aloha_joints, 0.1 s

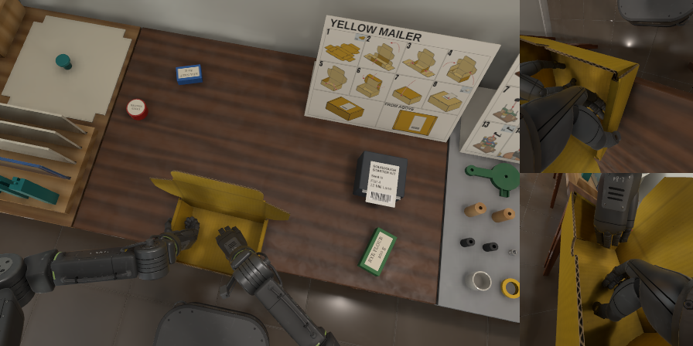R joints 20 31 -53 108 30 -58 8, 422 -39 794, 0 1 -100, 68 74 1, 32, tips 15 20 104, 18 62 105, 4 67 105, -10 67 102, -23 68 92. L joints 40 36 -77 113 19 -73 -41, 454 104 824, 67 44 -60, 5 78 63, 35, tips 13 -17 104, 15 -69 105, 3 -60 105, -10 -56 102, -23 -58 92. Torso joints 762. Base. Camera 342 -141 1830, 28 6 -96, 20 -98 0
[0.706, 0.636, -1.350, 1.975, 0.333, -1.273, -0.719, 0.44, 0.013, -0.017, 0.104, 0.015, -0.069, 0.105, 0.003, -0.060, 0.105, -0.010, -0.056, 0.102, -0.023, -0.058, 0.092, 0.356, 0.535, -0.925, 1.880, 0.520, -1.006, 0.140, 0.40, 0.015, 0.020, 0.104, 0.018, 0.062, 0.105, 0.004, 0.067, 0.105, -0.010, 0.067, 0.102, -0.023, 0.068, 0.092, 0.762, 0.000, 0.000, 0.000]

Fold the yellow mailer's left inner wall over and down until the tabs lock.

[0.699, 0.628, -1.361, 1.937, 0.315, -1.266, -0.720, 0.26, 0.013, -0.023, 0.103, 0.017, -0.058, 0.104, 0.003, -0.059, 0.105, -0.010, -0.057, 0.102, -0.023, -0.059, 0.091, 0.351, 0.531, -0.933, 1.854, 0.515, -0.991, 0.131, 0.49, 0.013, 0.014, 0.104, 0.017, 0.065, 0.105, 0.004, 0.066, 0.105, -0.010, 0.067, 0.102, -0.023, 0.068, 0.092, 0.761, 0.000, 0.000, 0.000]
